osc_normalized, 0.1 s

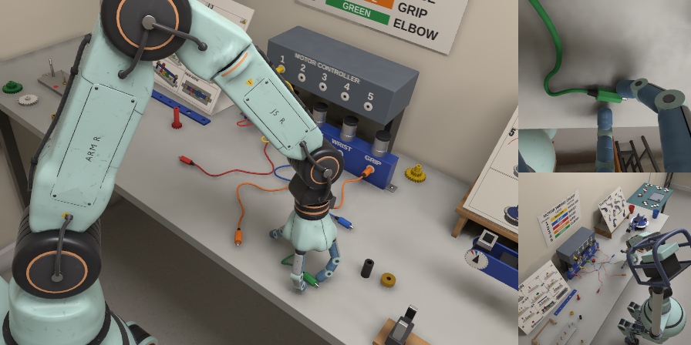R 285 -262 16, -6 -16 -99, -34 -92 17, 92, tips 0 -116 123, 20 12 147, -20 12 147. Base. Camera -253 -500 729, 63 44 -64, 62 -78 8

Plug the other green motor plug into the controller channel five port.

[-0.001, 0.013, -0.005, -0.001, -0.001, 0.083, -0.30, 0.000, -0.004, -0.011, 0.000, 0.000, 0.000, 0.000, 0.000, 0.000, 0.000, 0.000, 0.000]
